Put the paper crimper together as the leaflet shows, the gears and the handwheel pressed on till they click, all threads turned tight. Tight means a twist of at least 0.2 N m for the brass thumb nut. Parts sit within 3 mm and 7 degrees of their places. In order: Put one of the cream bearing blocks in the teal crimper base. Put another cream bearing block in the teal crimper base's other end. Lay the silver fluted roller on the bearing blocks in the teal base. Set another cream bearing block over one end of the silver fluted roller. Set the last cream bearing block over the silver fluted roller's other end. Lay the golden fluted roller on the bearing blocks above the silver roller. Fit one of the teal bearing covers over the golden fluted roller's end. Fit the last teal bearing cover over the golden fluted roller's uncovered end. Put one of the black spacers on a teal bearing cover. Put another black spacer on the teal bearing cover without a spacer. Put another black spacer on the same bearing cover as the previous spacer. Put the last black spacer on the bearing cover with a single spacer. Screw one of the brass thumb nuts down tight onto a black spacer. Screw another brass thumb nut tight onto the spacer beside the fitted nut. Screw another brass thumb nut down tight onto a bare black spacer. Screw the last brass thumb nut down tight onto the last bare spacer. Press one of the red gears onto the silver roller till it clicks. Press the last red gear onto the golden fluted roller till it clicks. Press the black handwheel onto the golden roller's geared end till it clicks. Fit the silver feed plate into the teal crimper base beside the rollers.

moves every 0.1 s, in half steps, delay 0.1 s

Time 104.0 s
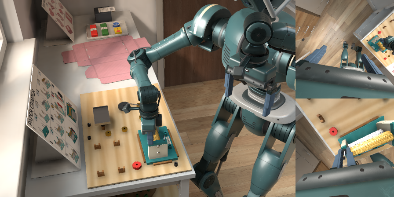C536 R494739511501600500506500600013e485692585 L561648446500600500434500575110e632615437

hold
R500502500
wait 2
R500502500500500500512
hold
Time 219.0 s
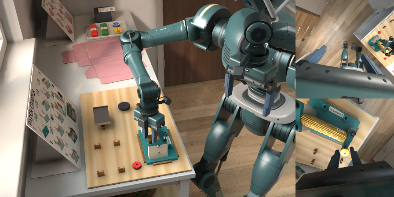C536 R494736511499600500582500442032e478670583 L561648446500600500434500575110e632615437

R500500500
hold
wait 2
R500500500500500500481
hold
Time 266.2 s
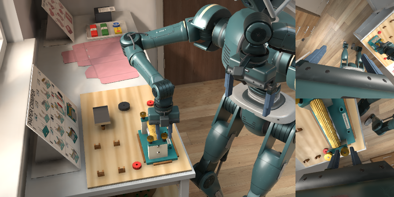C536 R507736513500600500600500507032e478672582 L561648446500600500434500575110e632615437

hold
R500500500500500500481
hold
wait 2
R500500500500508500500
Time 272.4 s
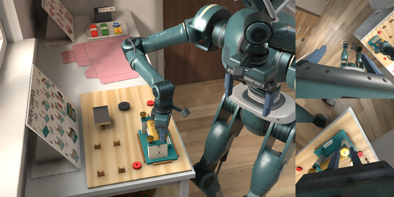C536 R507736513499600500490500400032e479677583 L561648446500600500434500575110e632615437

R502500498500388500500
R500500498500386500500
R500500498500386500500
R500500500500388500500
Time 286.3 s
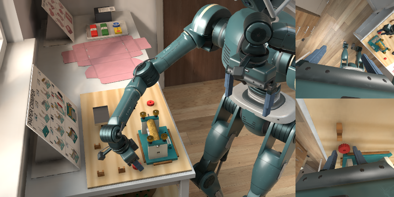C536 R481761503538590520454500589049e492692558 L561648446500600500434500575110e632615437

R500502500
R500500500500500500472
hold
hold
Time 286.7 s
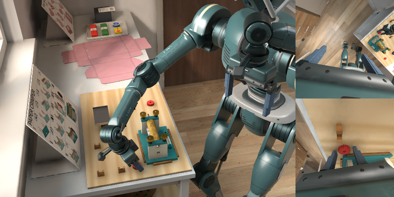C536 R481762503538590520454500589048e492693558 L561648446500600500434500575110e632615437

hold
hold
hold
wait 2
R498468504500492500500
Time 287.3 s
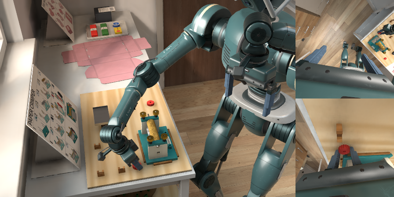C536 R481762503538590520454500589032e492692557 L561648446500600500434500575110e632615437

R499434508500480502500
R496404521496458504500
R498390536494438505500e458442543
R498390561491430509500e451430569
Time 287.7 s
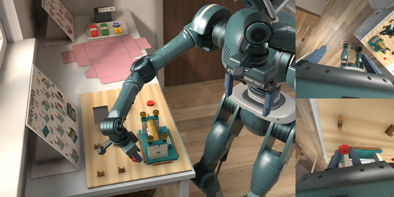C536 R481750505533591525441500581032e488688562 L561648446500600500434500575110e632615437

R501402582487432511500
R503426602481438512500
R504448610475442511500
R504470618467446510500
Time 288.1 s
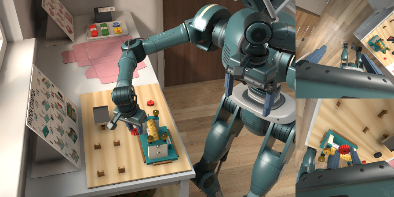C536 R481729521512596526410499544032e479676581 L561648446500600500434500575110e632615437

R508486618461452508500
R510498614454460507500e563472697
R511504605452466503500e590458688
R512512595450472501500e608422668
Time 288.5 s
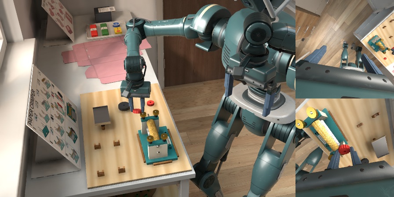C536 R482725545500600500400500510032e485670620 L561648446500600500434500575110e632615437

R515518587448476499500e617388635
R516520577447480497500
R512528555453486497500
R508536537459490496500
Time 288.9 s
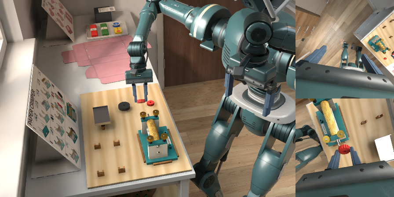C536 R485729564505593464400501490032e507651649 L561648446500600500434500575110e632615437

R509540529463492496500
R509540525461494496500
R511544511459494496500
R513552493457494494500
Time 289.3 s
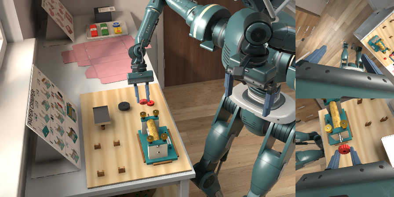C536 R487737571510579439401501485032e514646653 L561648446500600500434500575110e632615437

R512554483455496493500
R510552477455496493500
R509550473459498494500
R505540475472500497500
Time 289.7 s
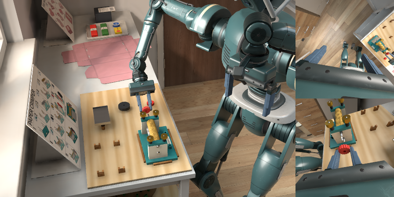C536 R490748568517555418402502481032e508658650 L561648446500600500434500575110e632615437

R500524484
R501512492
R502508496
R502506496
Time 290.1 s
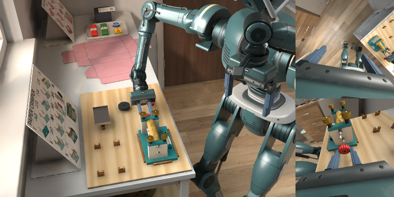C536 R491754565518544412402501481032e500663643 L561648446500600500434500575110e632615437

R500504498498500500500
hold
hold
hold
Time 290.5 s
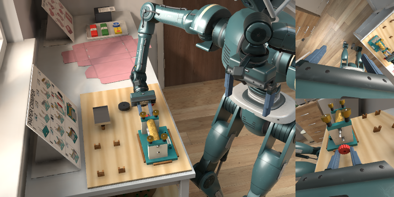C536 R491755564517544412402501481032e499664642 L561648446500600500434500575110e632615437

R500498498
R500498496
R499498492
R501500490
R503500488
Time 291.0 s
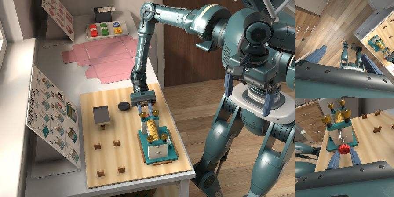C536 R491754564518544412402501481032e499664642 L561648446500600500434500575110e632615437

R503500488
R503500488
R503500490
R503500490
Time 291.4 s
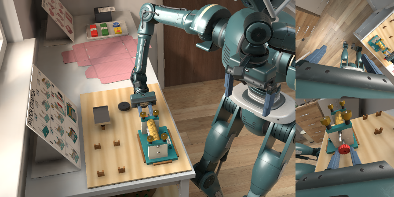C536 R491754561517544412402501481032e498664641 L561648446500600500434500575110e632615437

R501500490
R501500488
R503500488
R503500488
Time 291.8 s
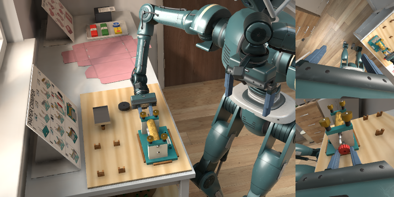C536 R492755559517544412402501481032e497665640 L561648446500600500434500575110e632615437

R503500490
R501500490
R503500488
R503500486
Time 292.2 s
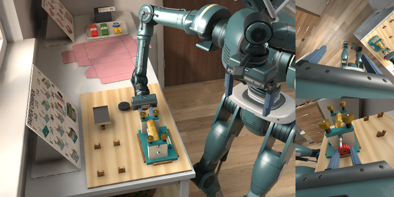C536 R492754556517544412402500481032e497665640 L561648446500600500434500575110e632615437

R503502488
R501502490
R501500490
R503500486
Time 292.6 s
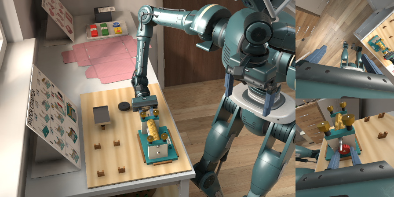C536 R493754554517544412402500481032e496666639 L561648446500600500434500575110e632615437

R504500481
R504500477
R505500473
R505500469
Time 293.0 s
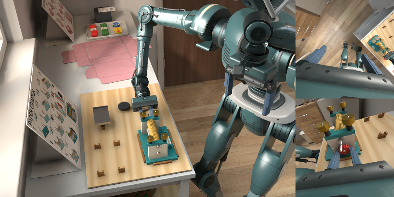C536 R493754554517544412402500481032e496666639 L561648446500600500434500575110e632615437

R506502465
R500500498500500500500
hold
hold
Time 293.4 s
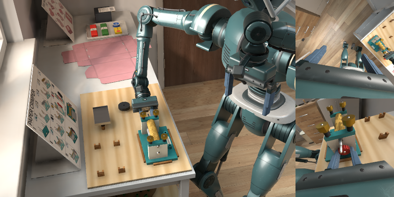C536 R493755553517544412402501481032e496666639 L561648446500600500434500575110e632615437

hold
hold
hold
R499500506498500500500
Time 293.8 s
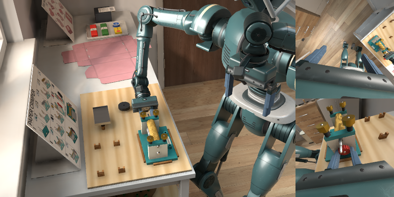C536 R493755553517544412402501481032e496666638 L561648446500600500434500575110e632615437

R497500510
R499500510
hold
R499500508
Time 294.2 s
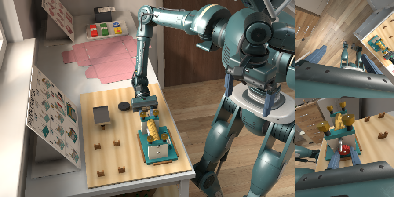C536 R493755554517544412402500481032e496666639 L561648445500600500434500575110e632615437

hold
hold
R500500502
R500500498
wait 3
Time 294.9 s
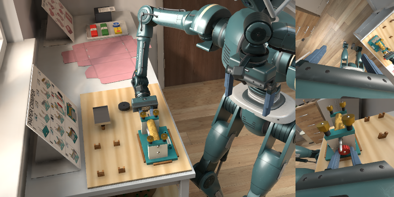C536 R493755554517544412402500481032e496666639 L561648446500600500434500575110e632615437

R500500500500500500512
hold
hold
hold
hold
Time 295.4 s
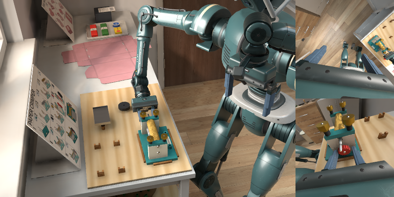C536 R493755554517544412402500481044e496666639 L561648446500600500434500575110e632615437

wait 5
R498494520508500501500
R498486540518500502506
R500486554529498505500
R504490556537498506500e547462543 Le500500500
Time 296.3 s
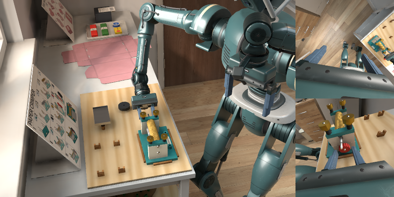C536 R492753558517549415402501481044e499663643 L561648446500600500434500575110e632615437

R502492556543500508500e542458534
R502494560545500507500e530450521 Le500496500
R500494560545500509500e519446510
R505498568547498507500e508440499
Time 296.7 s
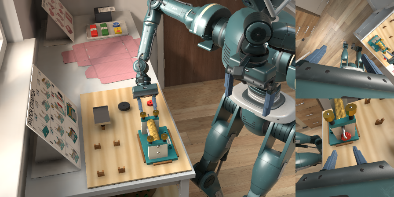C536 R492751569514572432402500481050e508654650 L561648446500600500434500575110e632614437

R503496568549498509500e501438492
R504498574551498511500e492438481
R502498578553500510500e490444477
R505500584557500510500e490458479
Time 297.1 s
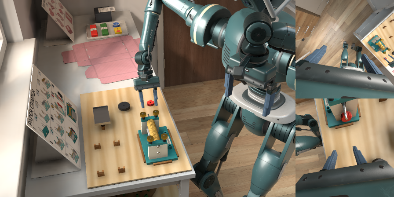C536 R493750584508592461402500479050e508642649 L561648446500600500434500575110e632615437

R503502590560498512500
R500508576551498511500
R499514550533500509500
R501516524517502504500
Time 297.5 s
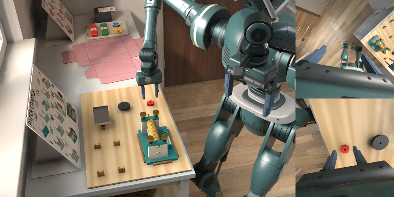C536 R494751601501600500402501478050e507636646 L561648446500600500434500575110e632615437

hold
R500504502502500500500
R500500500
hold
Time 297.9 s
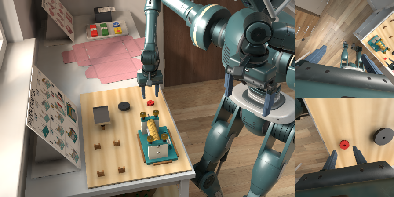C536 R494753605499600508402500479050e506639646 L561648446500600500434500575110e632615437

R500510498
R500530498
R500544500
R500546500
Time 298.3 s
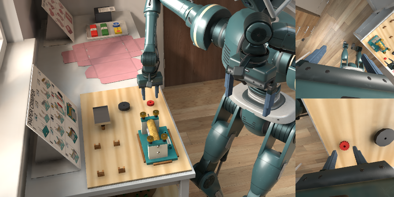C536 R494755604499600508402500479050e505642646 L561648446500600500434500575110e632615437

R500534500
R500518500
hold
hold
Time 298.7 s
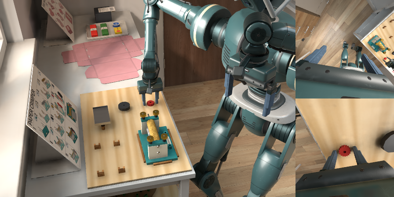C536 R494763604499600508402501479050e503649646 L561648446500600500434500575110e632615437

R500500500500500500471
hold
hold
hold
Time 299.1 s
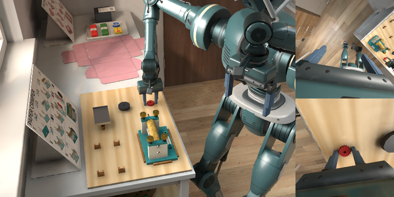C536 R494763604499600508402500479038e503649646 L561648446500600500434500575110e632615437

hold
hold
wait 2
R499484490488500497500
R500468480475500495500
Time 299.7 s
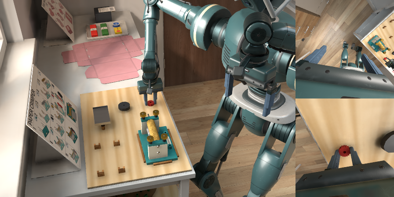C536 R494762604499600507402501479032e503649646 L561648446500600500434500575110e632615437

R499468472467500493500
R498478466463500492500
R498482464461500492500
R496482464461502492500e513492507
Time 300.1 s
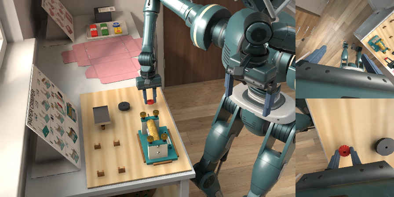C536 R494757599504599487402501479032e505640645 L561648446500600500434500575110e632615437

R496484464463502492500
R496486462461500494500
R498486462461500494500
R496484460461500492500
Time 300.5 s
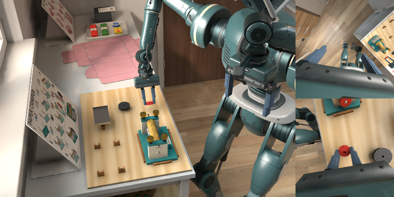C536 R493753590509590457402500480032e508640648 L561648446500600500434500575110e632615437

R497482454453500491500
R496478444443500490500
R493474436434500489500
R493472432428500485500
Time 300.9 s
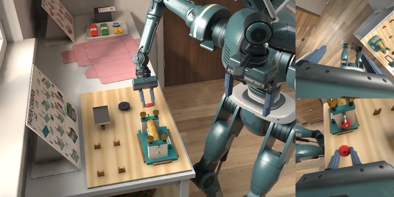C536 R493749580515568428402501480032e512649653 L561648446500600500434500575110e632615437

R491474431424502486500
R489478435428504487500
R491488449441504492500
R496498466461502494500
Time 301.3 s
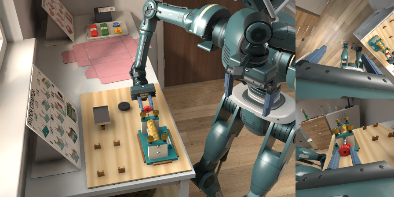C536 R491745567520522405402501480032e502662645 L561648446500600500434500575110e632615437

R500504480479502496500
R501504490492500499500
R502502498498500500500
hold
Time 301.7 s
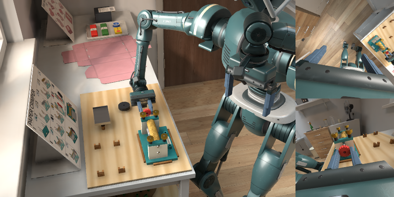C536 R491745563519509402402500481032e495670637 L561648446500600500434500575110e632615437

hold
hold
R502498496
R503496494
R503498490
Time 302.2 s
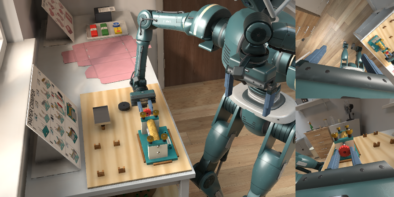C536 R491745563519509402402501481032e496670637 L561648446500600500434500575110e632615437

R503500490
R503500488
R503500488
R503500488
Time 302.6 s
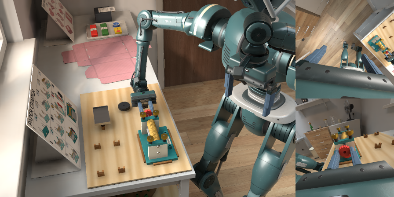C536 R492745561519509402402500481032e495670637 L561648446500600500434500575110e632615437

R503500490
R503500490
R501500488
R501500488
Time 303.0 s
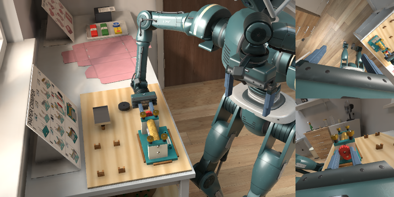C536 R492745558519509402402500481032e495670637 L561648446500600500434500575110e632615437

R503500488
R503500488
R503500488
R503500488
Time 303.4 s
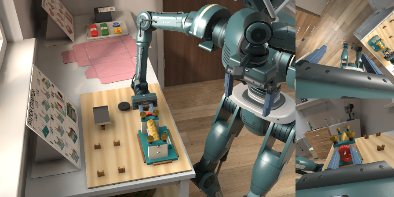C536 R493745556519509402402500481032e494671636 L561648446500600500434500575110e632615437

R503500490
R503500490
R503500488
R503500488
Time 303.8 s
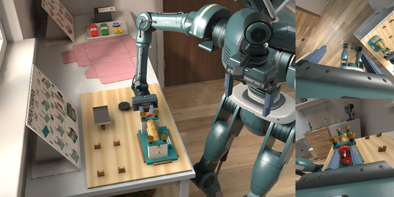C536 R493745553519508402402500481032e494671635 L561648446500600500434500575110e632615437

R503500488
R504500481
R504500477
R505500473
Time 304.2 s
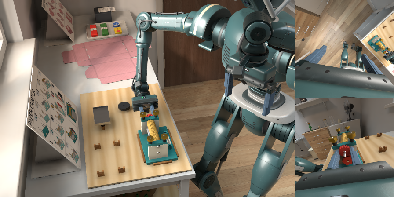C536 R493745553519509402402500481032e494672635 L561648446500600500434500575110e632615437

R507500471
R507500467
R507500467
R500500498500500500500
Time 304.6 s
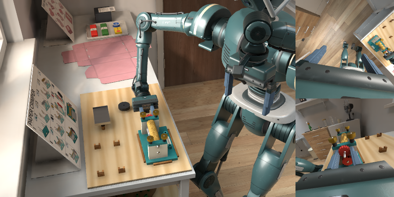C536 R494745552519509402402500481032e494672635 L561648446500600500434500575110e632615437

hold
hold
hold
hold
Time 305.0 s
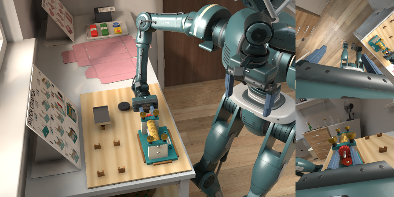C536 R493745552519509402402500481032e494672635 L561648445500600500434500575110e632615437

hold
R500500502498498500500
R499500508
R497500510
